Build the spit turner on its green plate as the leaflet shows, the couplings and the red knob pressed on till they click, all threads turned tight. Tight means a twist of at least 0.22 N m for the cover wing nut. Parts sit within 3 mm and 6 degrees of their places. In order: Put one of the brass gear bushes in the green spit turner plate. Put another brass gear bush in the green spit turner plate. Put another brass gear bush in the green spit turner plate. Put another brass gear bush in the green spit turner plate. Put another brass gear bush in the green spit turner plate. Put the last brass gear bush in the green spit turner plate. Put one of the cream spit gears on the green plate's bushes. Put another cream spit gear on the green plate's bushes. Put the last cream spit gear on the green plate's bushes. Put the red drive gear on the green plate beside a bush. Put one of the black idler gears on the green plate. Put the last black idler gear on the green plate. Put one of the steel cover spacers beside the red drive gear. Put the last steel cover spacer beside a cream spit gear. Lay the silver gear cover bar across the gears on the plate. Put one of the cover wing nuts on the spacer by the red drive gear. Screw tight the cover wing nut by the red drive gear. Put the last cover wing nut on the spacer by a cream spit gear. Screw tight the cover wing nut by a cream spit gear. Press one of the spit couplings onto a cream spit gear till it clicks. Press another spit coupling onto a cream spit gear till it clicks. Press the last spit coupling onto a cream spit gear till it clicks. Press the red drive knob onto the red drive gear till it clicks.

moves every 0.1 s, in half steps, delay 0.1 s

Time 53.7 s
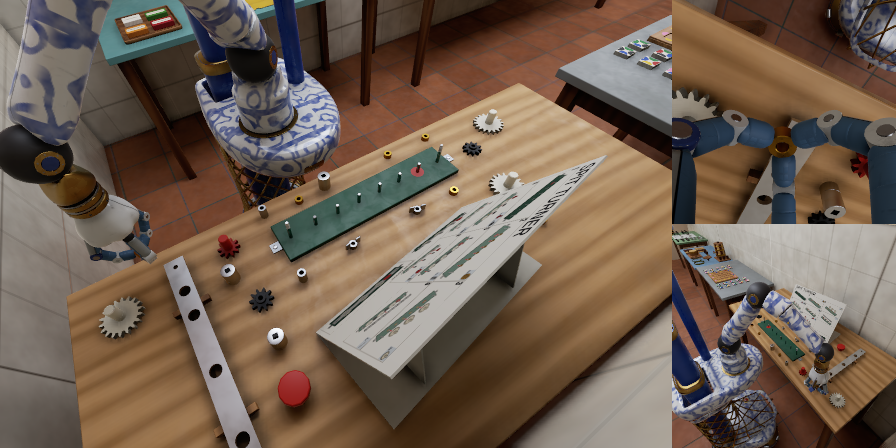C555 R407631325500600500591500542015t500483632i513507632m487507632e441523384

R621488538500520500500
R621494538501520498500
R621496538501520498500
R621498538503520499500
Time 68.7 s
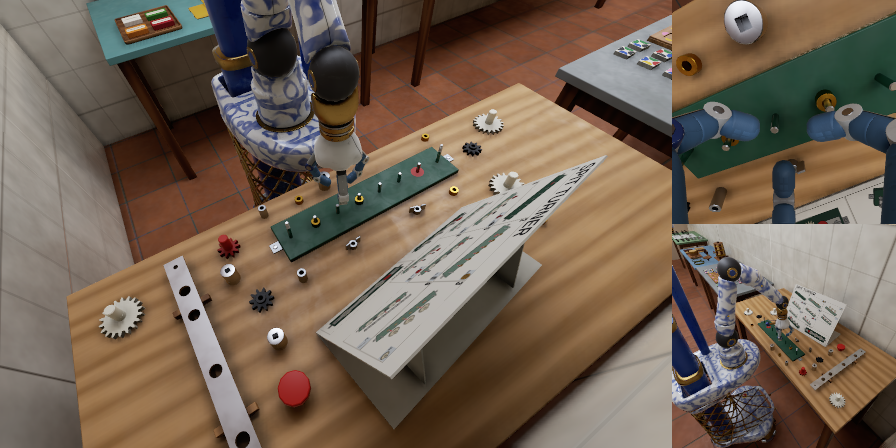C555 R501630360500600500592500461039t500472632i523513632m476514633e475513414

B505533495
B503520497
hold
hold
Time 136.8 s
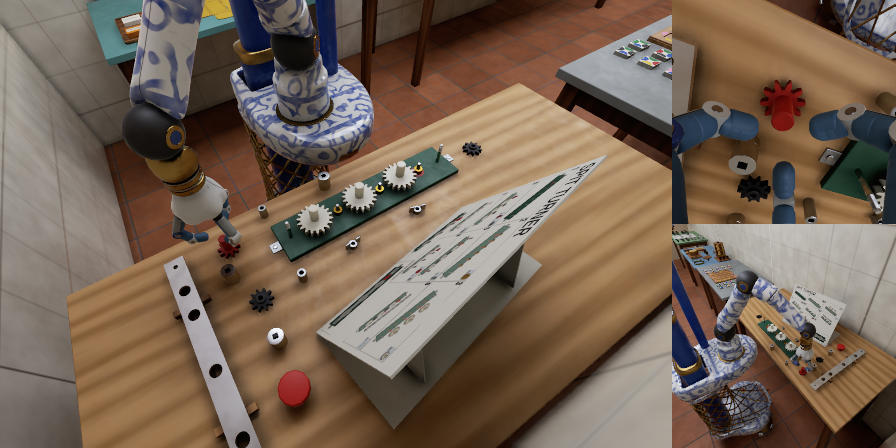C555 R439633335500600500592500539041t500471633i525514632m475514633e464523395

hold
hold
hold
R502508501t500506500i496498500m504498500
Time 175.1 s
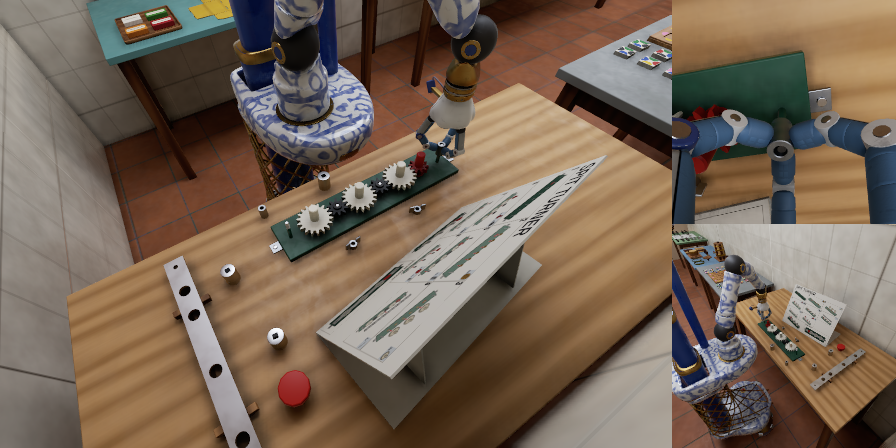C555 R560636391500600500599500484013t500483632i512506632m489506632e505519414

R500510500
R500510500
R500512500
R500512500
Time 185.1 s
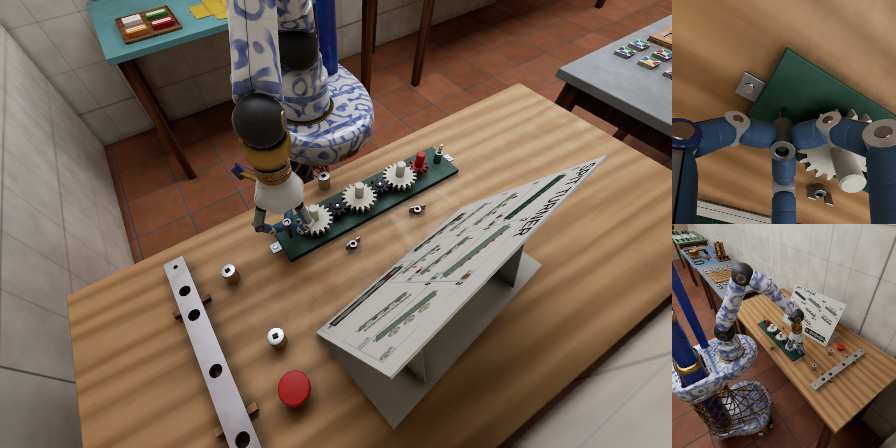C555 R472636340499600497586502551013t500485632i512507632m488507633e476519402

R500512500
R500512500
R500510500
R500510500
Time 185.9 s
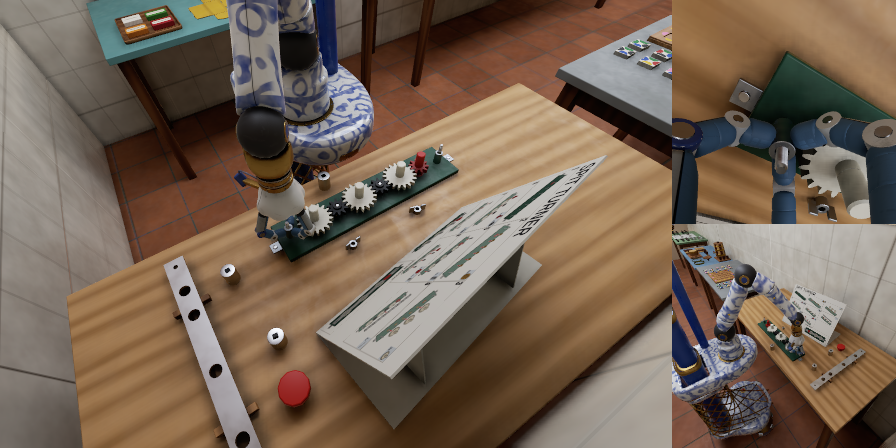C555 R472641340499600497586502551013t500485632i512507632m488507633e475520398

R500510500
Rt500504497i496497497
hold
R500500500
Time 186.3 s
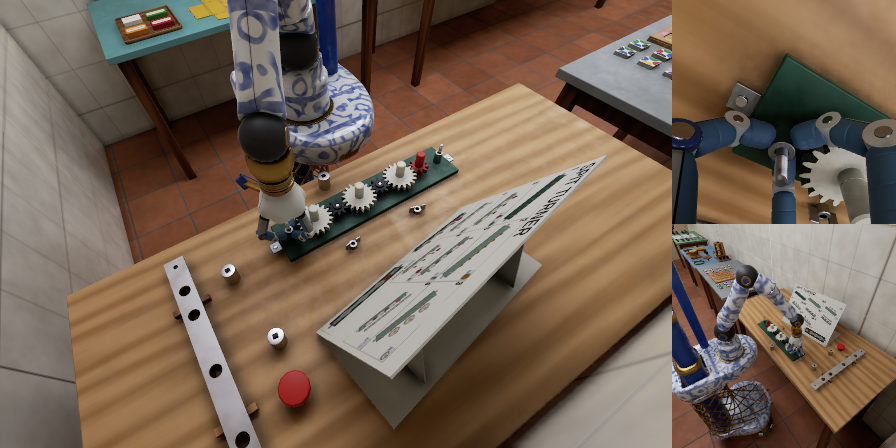C555 R472643340499600497586502551013t500485632i512507632m488507633e475521397

hold
hold
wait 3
R500498500t500502499i498499499m503498498
Rt500500499i499500500m501500500
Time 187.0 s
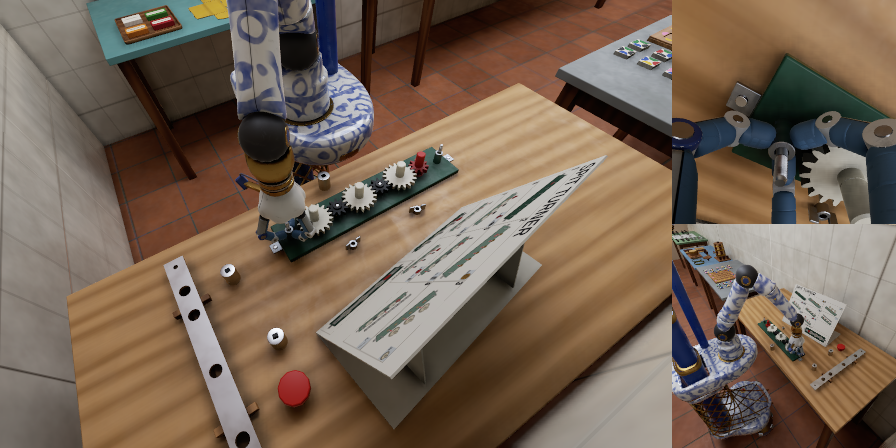C555 R472643340499600497586502551013t500485632i512507632m488507632e475521397

Rt500499500i501500500m499500500
Rt500498500i501501500m498501500
Rt500498500i502501500
R500496500t500497500i503502500m498501500
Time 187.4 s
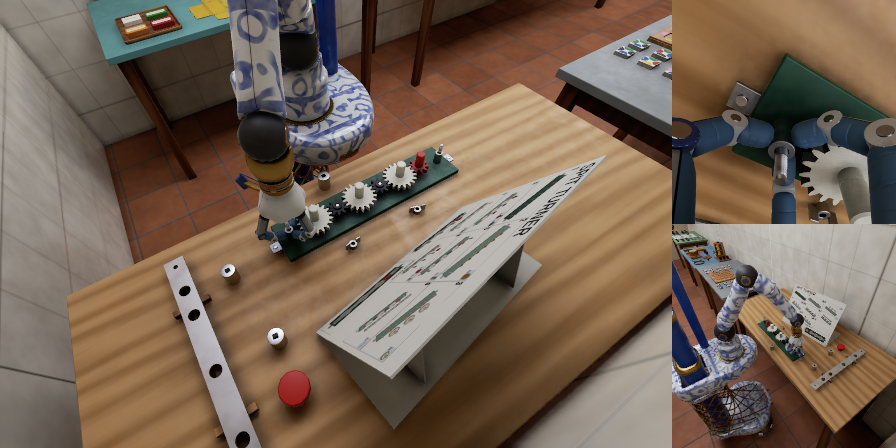C555 R472642340499600497586502551016t500483632i513507632m487507633e475521397

R500482500t500494500i506503500m494504500
R500468500502502501500t500496500i505503500
R503462499502518501500
R506460494501536498500
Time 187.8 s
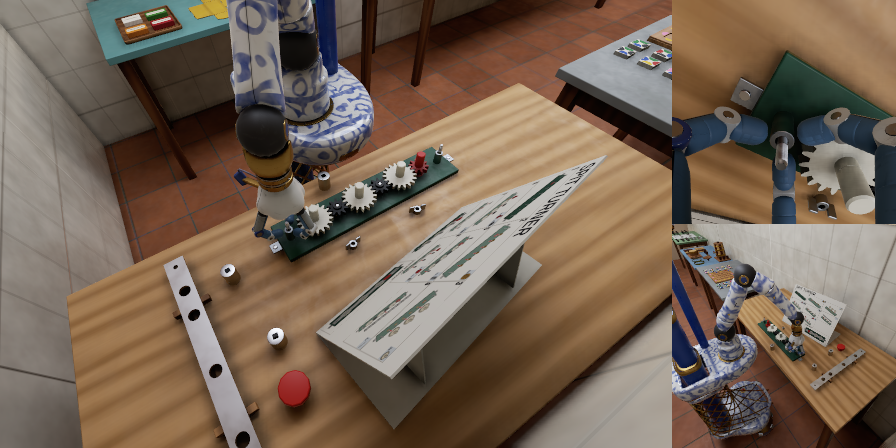C555 R472639340499600497586502551026t500477632i518510632m482510633e476520400

R515460486502552497500i501501500
R525466477502560497500
R530480471503560499500
R531492470503558499500
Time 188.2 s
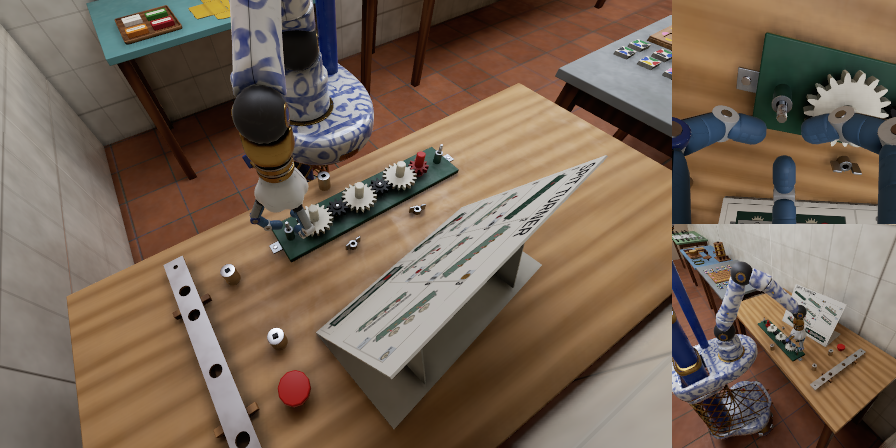C555 R475631337500600498598501517030t500477632i520511633m480511633e478518402

R529498473501550498500
R526500476501540498500
R520500481500528500500
R514500487500518500500
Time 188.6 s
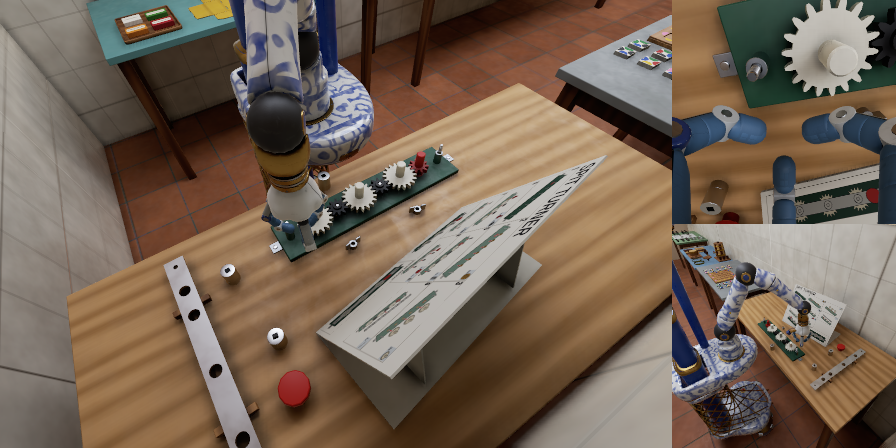C555 R482629331500600500598500480030t500477632i520512633m480511633e482521398

R507500495500508500500
hold
hold
hold
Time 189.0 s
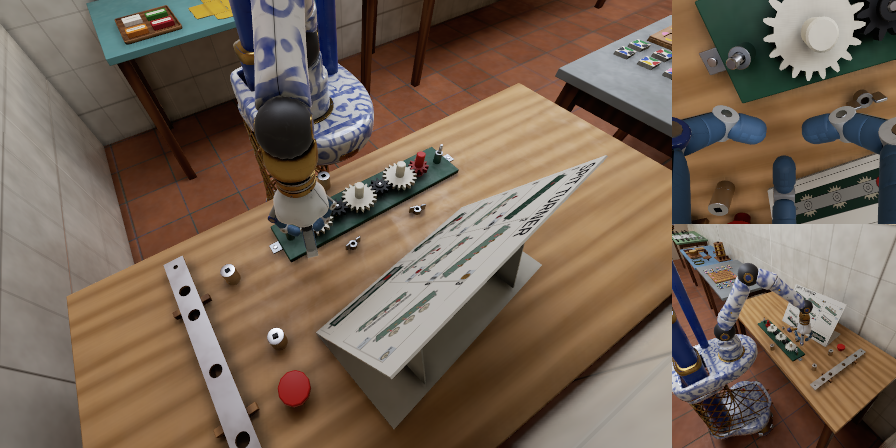C555 R483629329500600500596500472030t500477632i520512633m480511633e483522396

Rt500498503i502501502m498501502
Rt500485511i513507511m487507510
Rt500467515i531518516m468518516
Rt500450512i544525512m456525512
Rt500460504i538522503m462522503
Rt500473498
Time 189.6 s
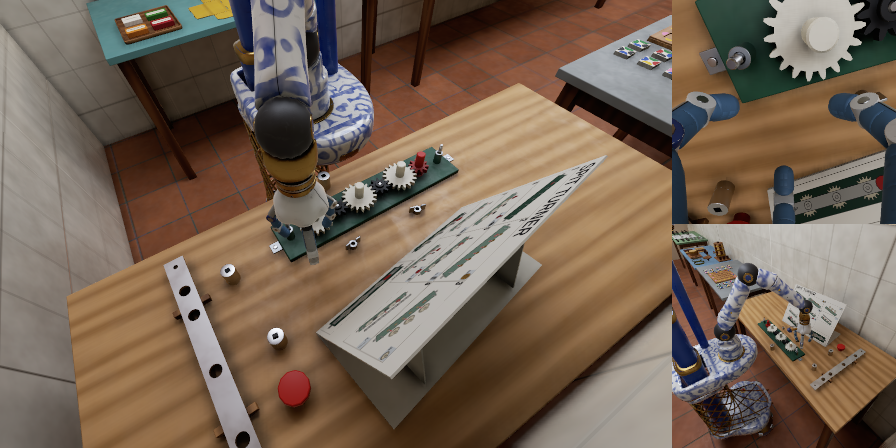C555 R483629329500600500596500472095t500445649i548528649m452528649e483522397

Rm490506497
hold
hold
B500498500
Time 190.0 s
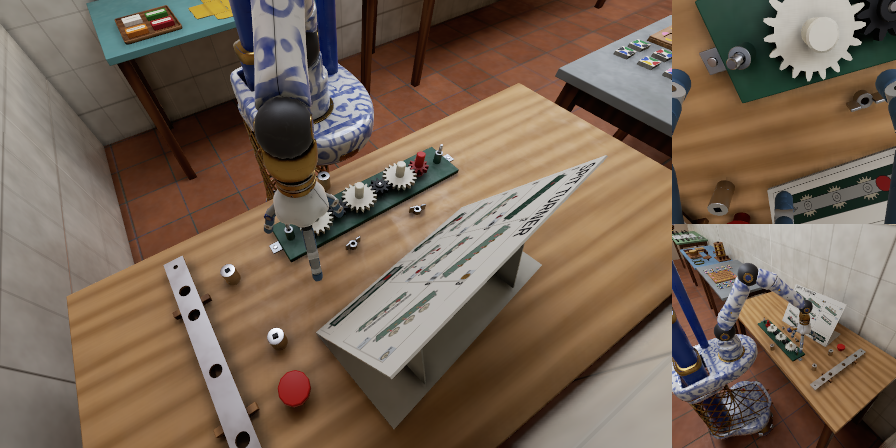C555 R483629329500600500596500472142t500418647i570540647m429541646e483522397

B500492500
B500482500
B500473500
B499465500
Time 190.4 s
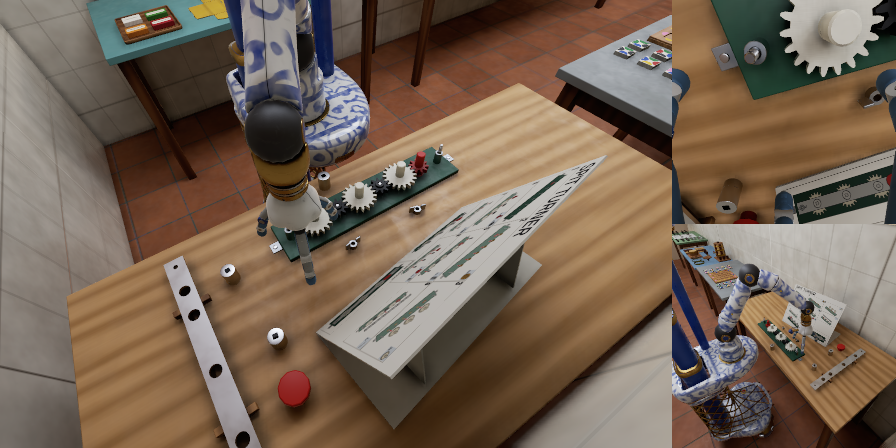C555 R479629327500600500596500472142t500418647i570540647m429541646e480522395

B499458500
B500453500
B500449500
B499448500
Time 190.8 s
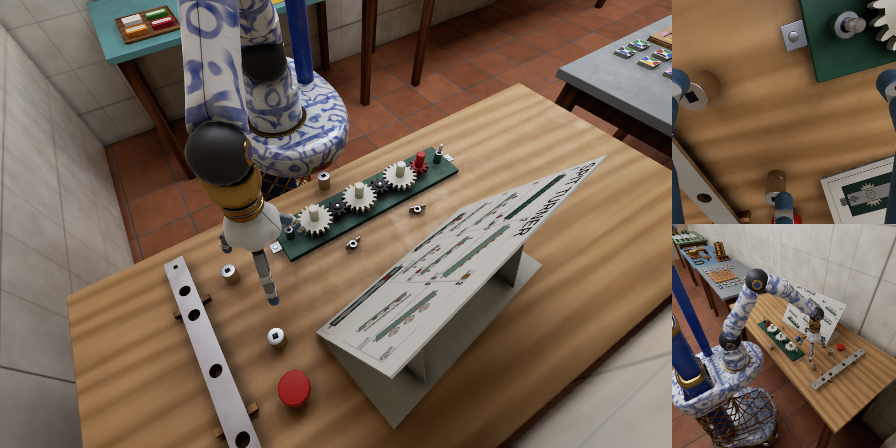C555 R463629317500600500596500472142t500418647i570540647m429541646e465522386

B499448500
B500449501
B500450501
B499455500
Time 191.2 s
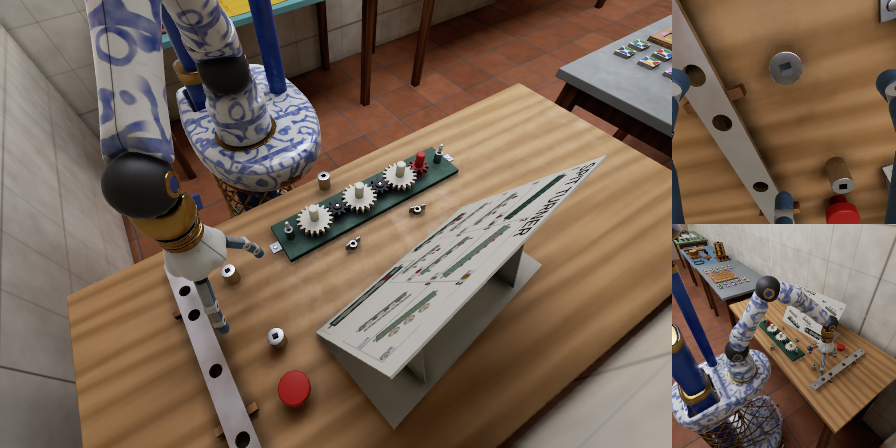C555 R444630306500600500596500472142t500418647i570540647m429541646e446522374

B499462500
B500471500
B500479500
B500488500
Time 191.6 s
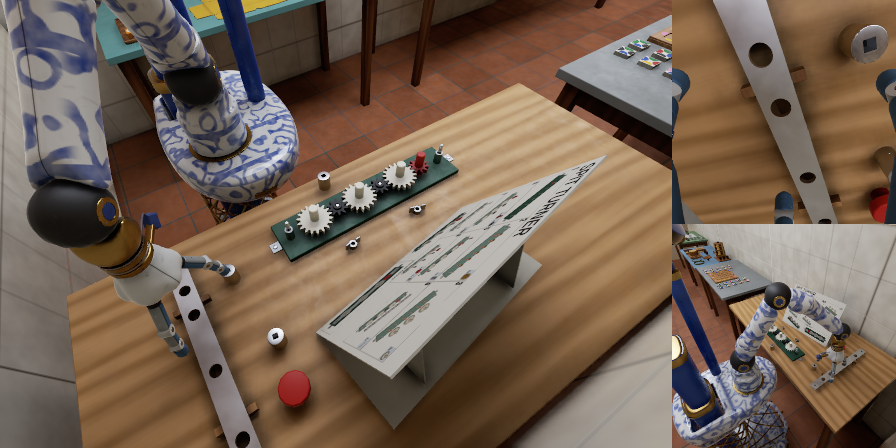C555 R430630298500600500596500472142t500418647i570540647m429541646e431522366

hold
hold
hold
hold
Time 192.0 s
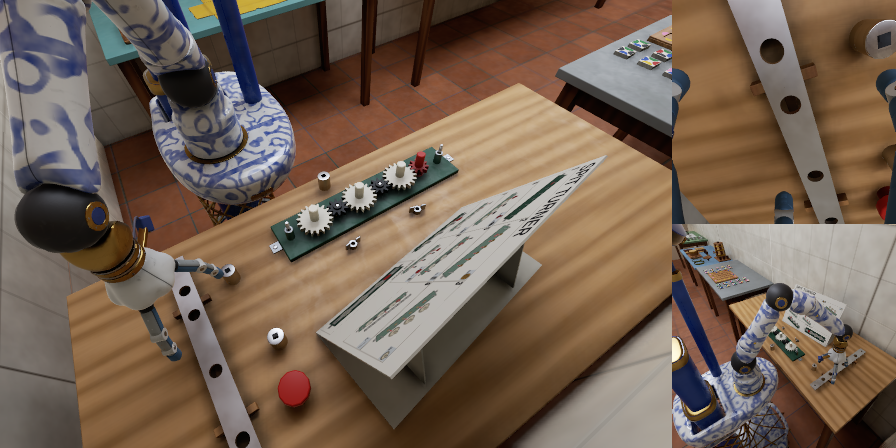C555 R429629297500600500596500472142t500418647i570540647m429541646e428522364

R505496496500510500500t500502500i499499500m502499500
R512494491499522502500t500508500i494497500m507496500
R515494486499536502500t500512500i490494500m511494500
R520496481499548502500t500511500i490495500m510494500
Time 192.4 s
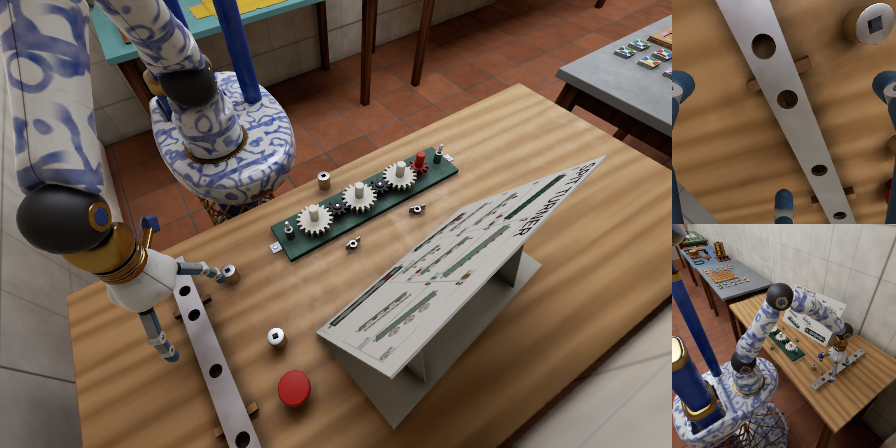C555 R430629296499600500592501461137t500423647i566538647m434538647e429522364

R525498477497560501500t500509500i491495500m510494500
R528498475496572502500t500506500i491495500m510494500
R529500473496576502500t500505500i491494500m510494500
R528500475495576501500t500505500i491495500m510494500
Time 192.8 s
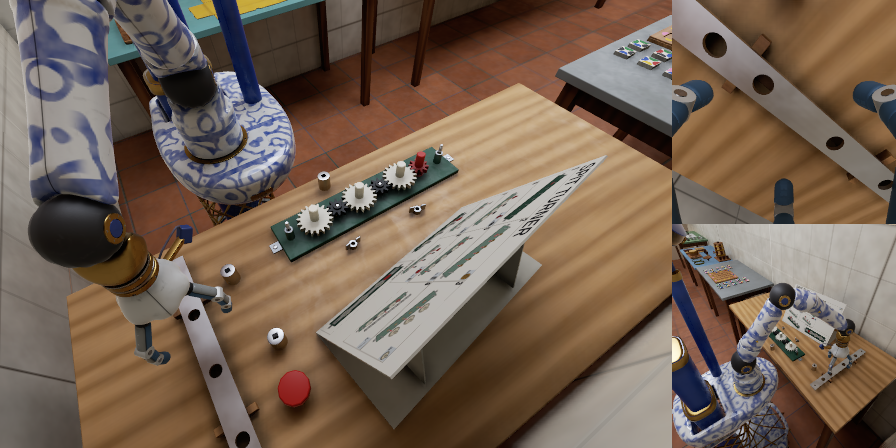C555 R436628291497600499564501423111t500435647i554532647m447531647e435524362

R528502475495574501500t500507500i491495500m510494500
R527502477496568500500t500508500i490495500m510494500
R524500479496554500500t500509500i491495500m504498500
R516494484496538500500t500508500i496498500m504498500
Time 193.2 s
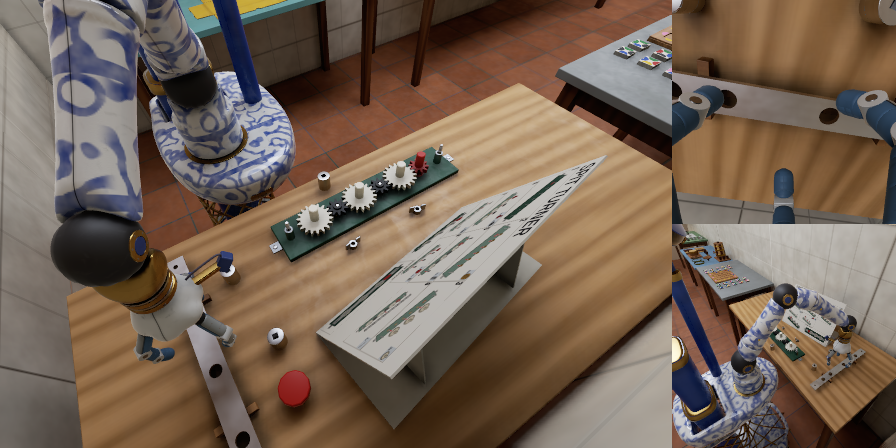C555 R441629285495600498517499401088t500443647i543525647m458524647e442528359

R509484492497520501500t500508500i497498500
R502478497t500503500i500499500m501500500
R499484502t500508499i485491497m515491497
Rt500502500i499499500m501499500
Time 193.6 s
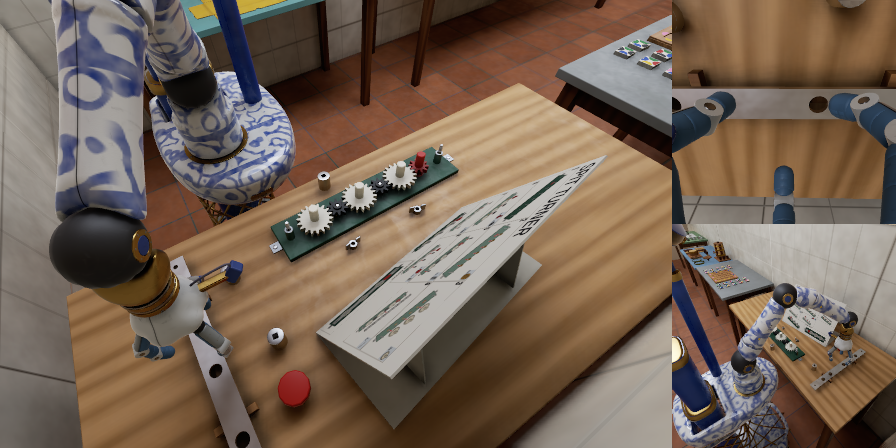C555 R443625283494600497504497400078t500451647i540523647m460523647e444529359

Rt500508499i492496499m508495499
Rt500501500i506504501m494504501
R501498498
R503496490t500498500
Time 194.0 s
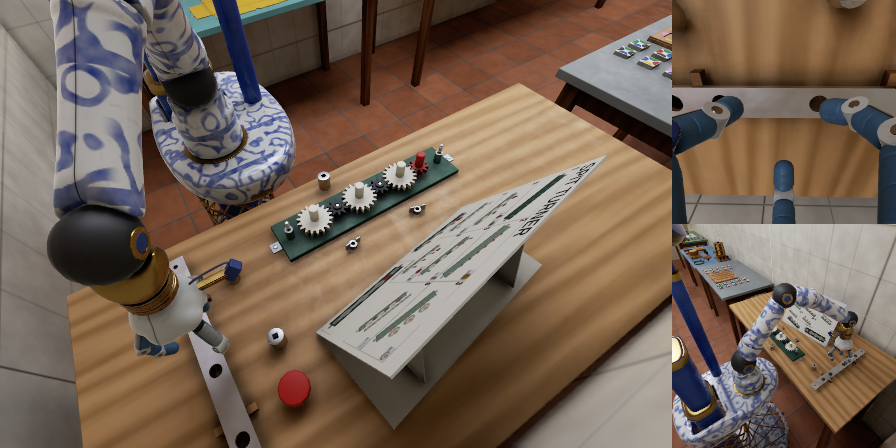C555 R443625283494600497504497400066t500457646i535520647m465520646e444528359

R506500485
R505522487
R505544491
R503552495
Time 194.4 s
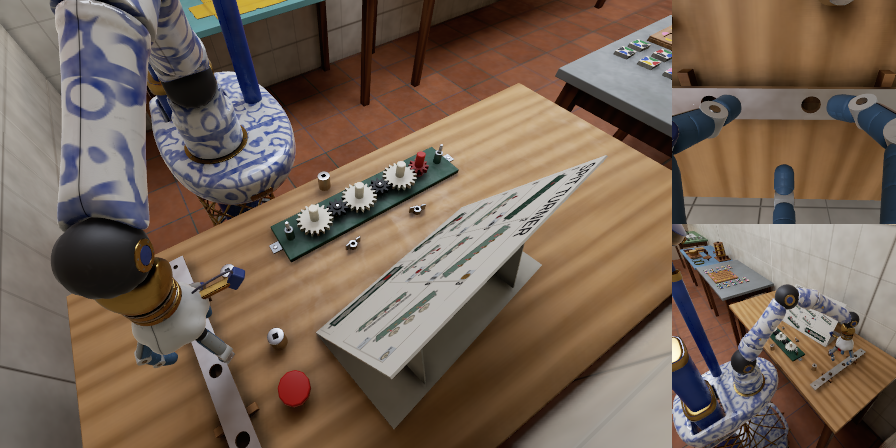C555 R444628281494600497504497400073t500455646i539523647m462522647e444530357

R501548498
R500536500
R500524500
R500512500
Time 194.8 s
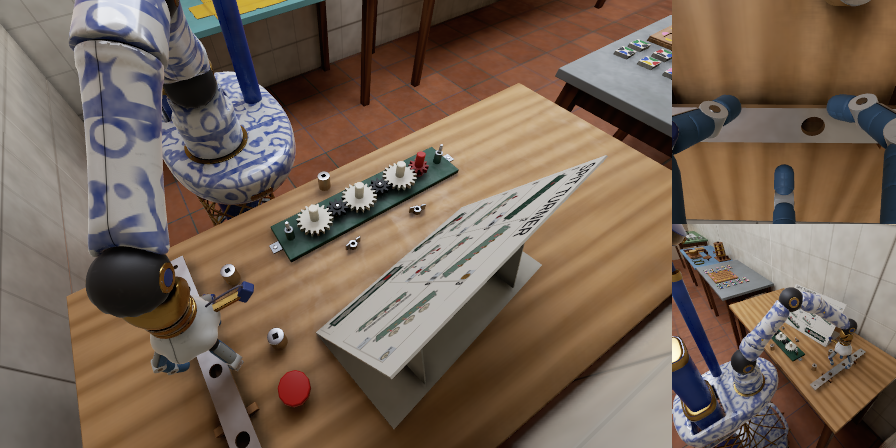C555 R444637280494600497504497400073t500455646i539523647m462522647e446534353

hold
hold
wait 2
R497506498
R495512497
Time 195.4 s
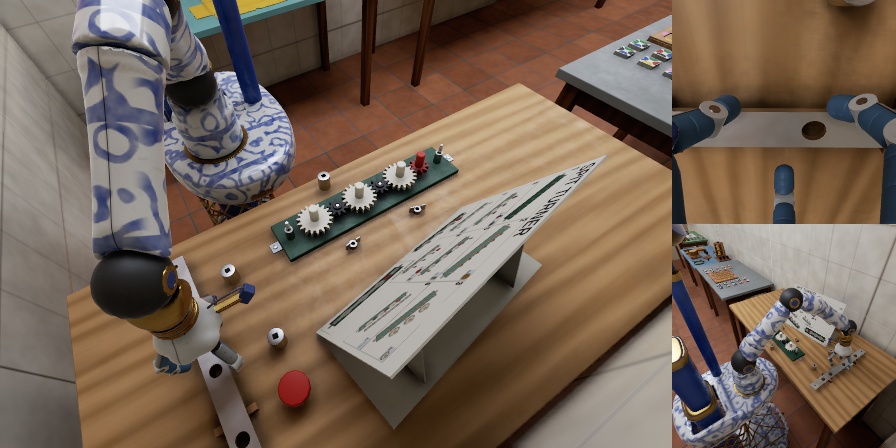C555 R444638280494600497504497400073t500455646i539523647m462522647e446535352

R498518499501502498500
R500518500
R498514499
R495508497
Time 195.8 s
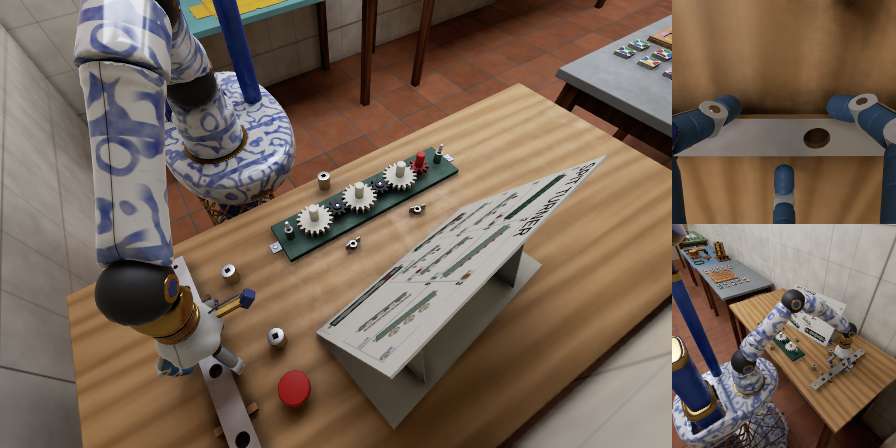C555 R444642280495600497504497400073t500455646i539523647m462522647e446536351

hold
hold
R499500502
hold
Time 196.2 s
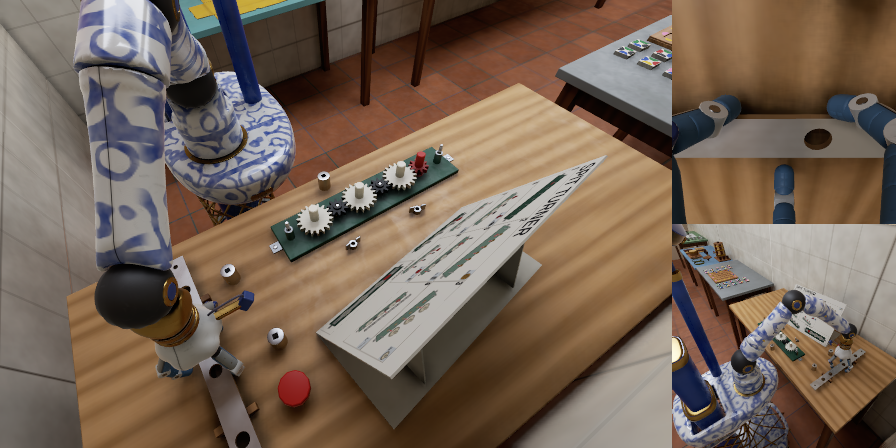C555 R443643280495600497504497400073t500455646i539523647m462522647e446537350

Rm509495500
Rm506496502
Rm506496502
Rm507496502
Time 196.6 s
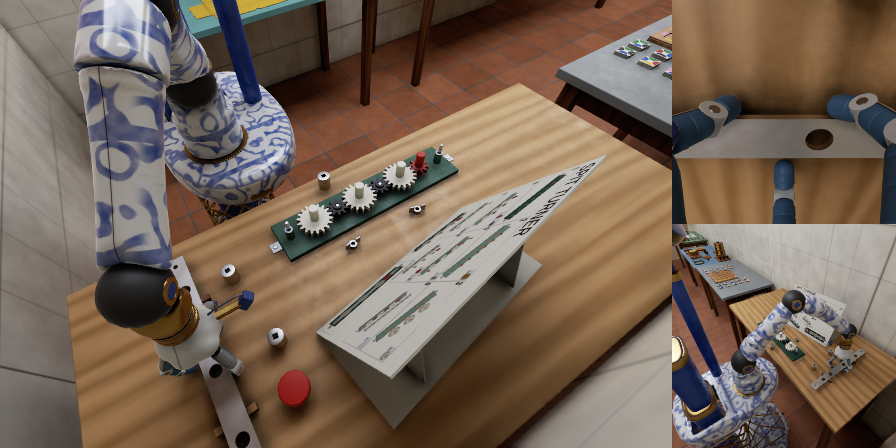C555 R443643280495600497504497400069t500455646i539523647m467519648e446537350

Rm509495500
Rm510494499
Rm510494498
Rm511494498
Rt500500501m511494498
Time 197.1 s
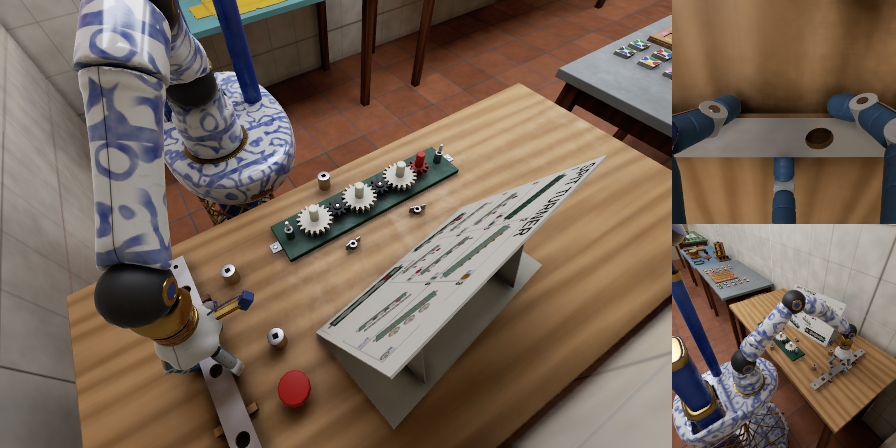C555 R443643280495600497503497400064t500455646i540522647m474515649e446537350

Ri498501499
Rt500501501i496502499
Rt500502500i495503499
Rt500503500i494503499
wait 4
R500498500
R500492500
R500482500
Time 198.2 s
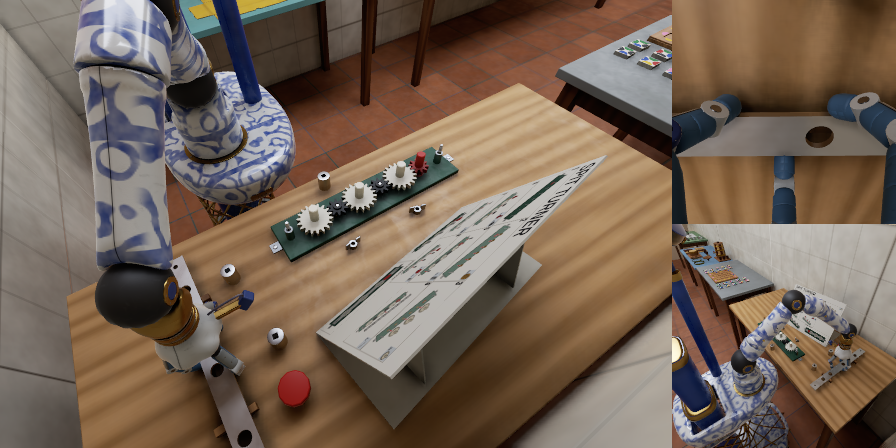C555 R443642280495600497504498400064t500455647i540522646m475515650e446537350

R502466501498504499500
R506452506500512500500
R517440519500518500500
R528434532500524500500
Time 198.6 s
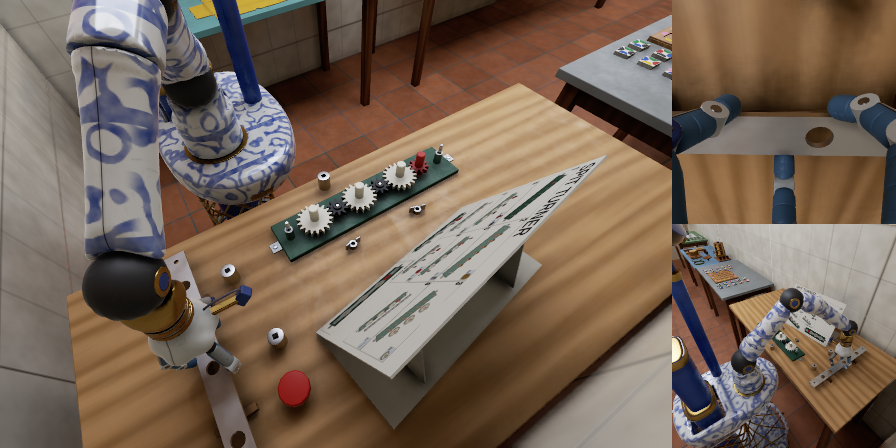C555 R444636280495600497500497400064t500455647i539523646m475515650e445534353

R539440548500528500500
R549450558502532501500
R556462567503534499500
R559472571503534499500
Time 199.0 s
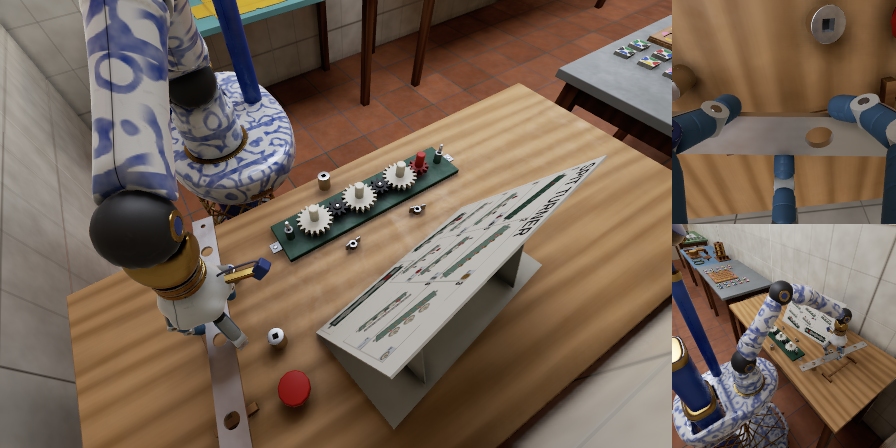C555 R452624290495600498479497402064t500455647i539523646m475515650e448526364

R559478571502536501500
R560482572502538501500
R560488572503540499500
R562490573503540499500e516490544
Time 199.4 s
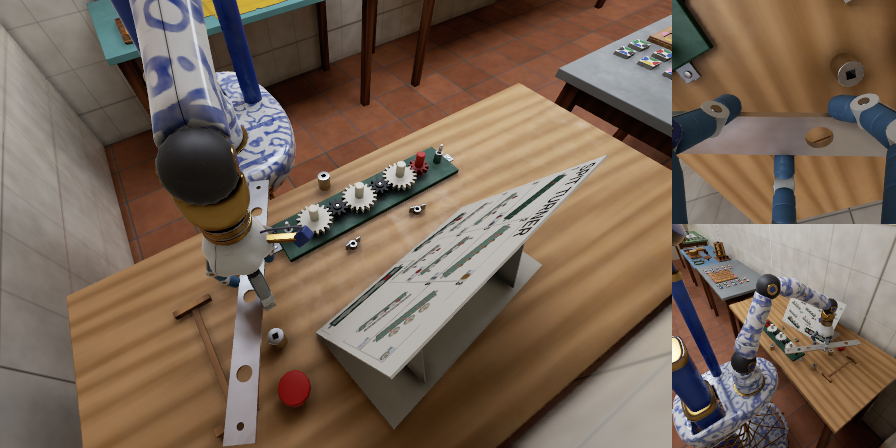C555 R465619305495600500454498411064t500455647i539523646m475515650e450521376

R564494574503540502500e516492544
R563496575503540502500
R561498574502542501500
R560496572502542501500
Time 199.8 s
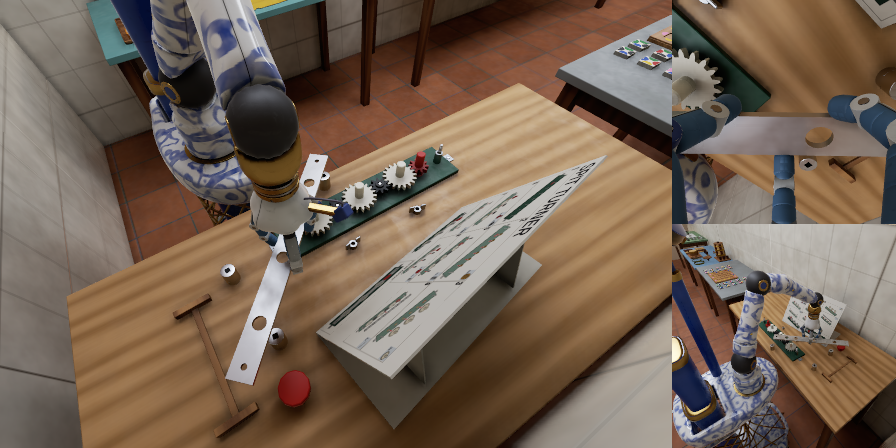C555 R479618321494600504429498429064t500455647i539523646m475515650e453519385

R562498573501540503500
R562498573501538503500
R561498574502538501500
R559498573502538501500
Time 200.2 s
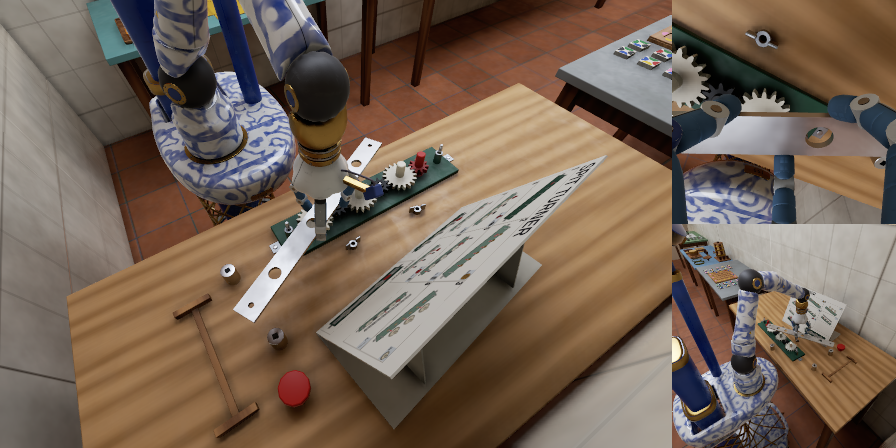C555 R493618337494600505411497454064t500455647i539523646m475515650e455518392

R561500574502536501500
R562504573503534502500
R558510568502530504500
R552516562501528503500
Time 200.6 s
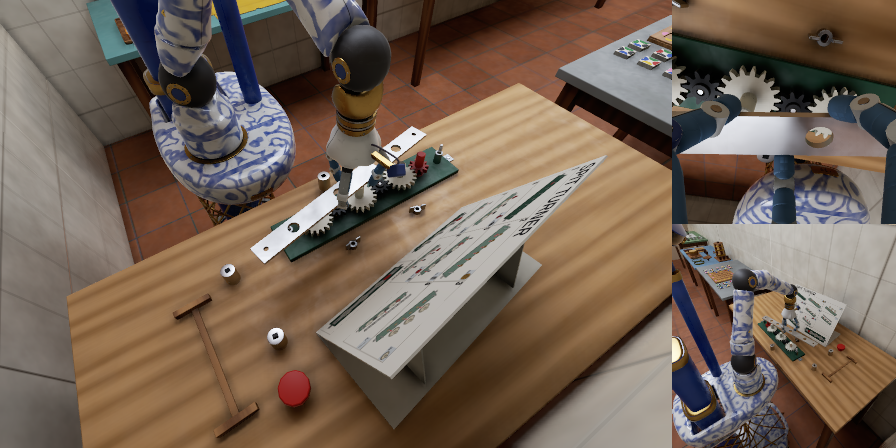C555 R506618352494600508402496479064t500455647i539523646m475515650e458519398

R540522551500522500500
R528526535500516500500
R515524518502510501500
R506518506503506499500
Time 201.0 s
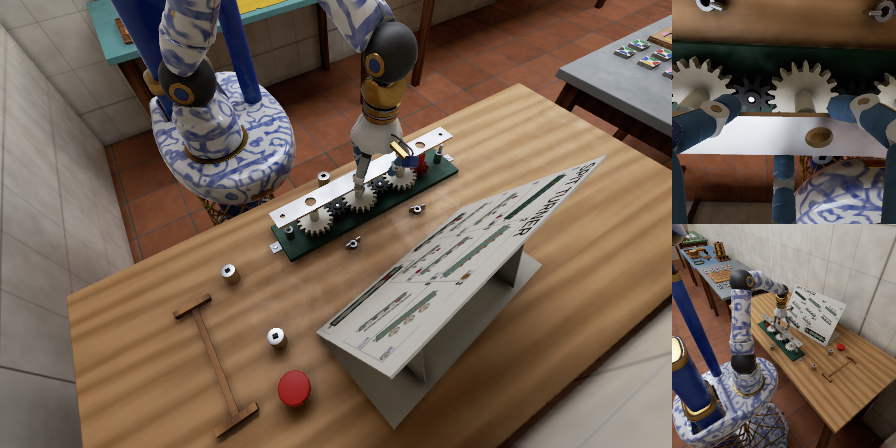C555 R516623363494599509400494496064t500455647i539523646m474515650e464522402

R500510500
hold
hold
hold
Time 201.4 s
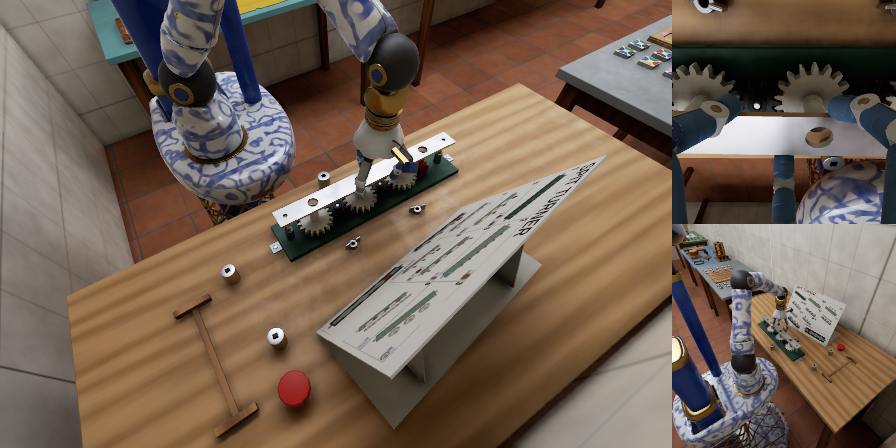C555 R516626364494599510400494498064t500455647i539523646m474515650e466523402

R498498499498500499500
R497500501498500496500
R497502501496500495500
R498502499496500495500
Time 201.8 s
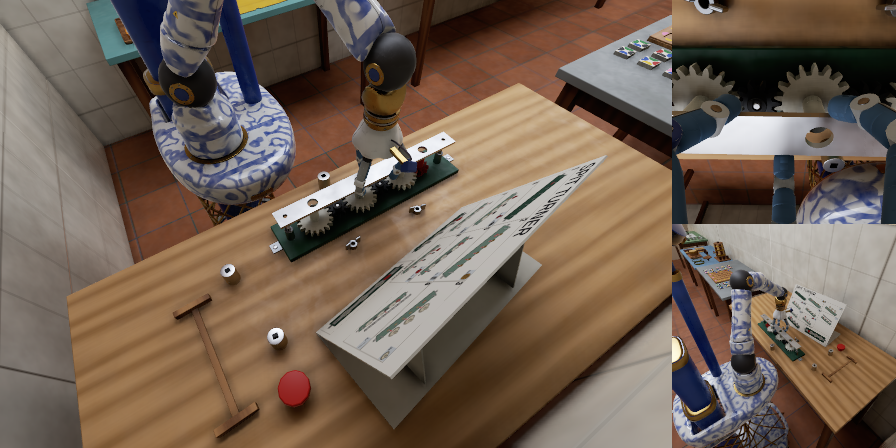C555 R516627364496600509400496498064t500455647i539523646m474515650e465522402

hold
hold
hold
hold
R498500499501500498500
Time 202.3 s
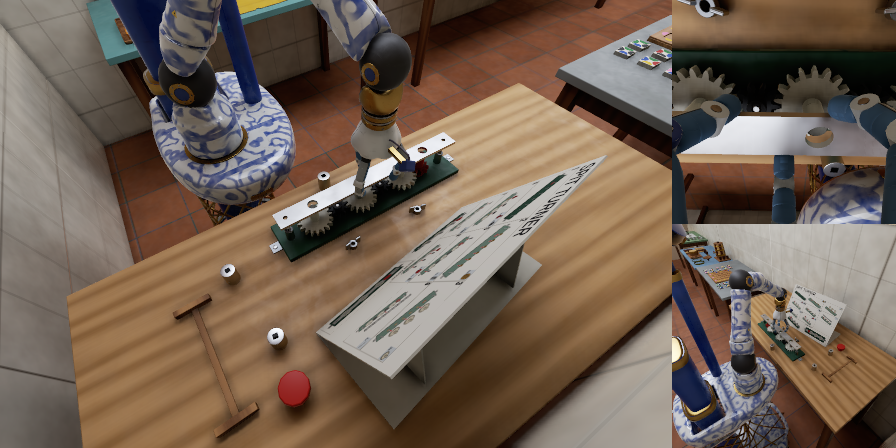C555 R516627364498600507400498499064t500455647i539523646m474515650e464522402

hold
R500498500501500498500
hold
R500498500
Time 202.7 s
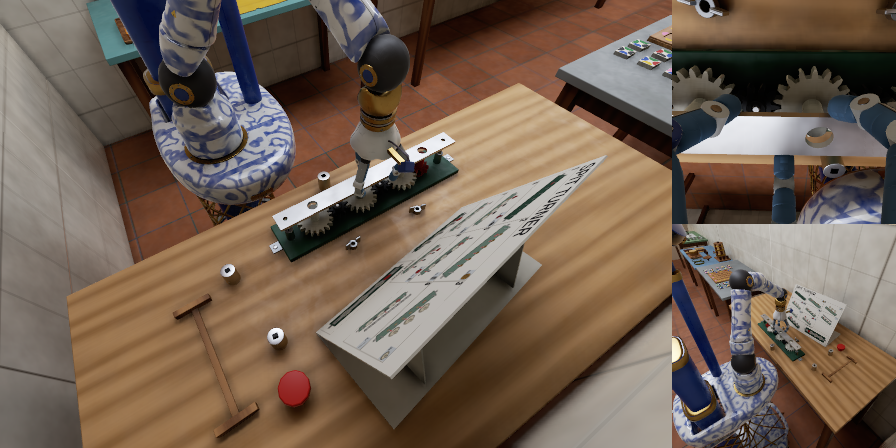C555 R516627364499600508400499498064t500455647i539523646m474515650e464521402

hold
hold
hold
R500500500501502503500
R498504499
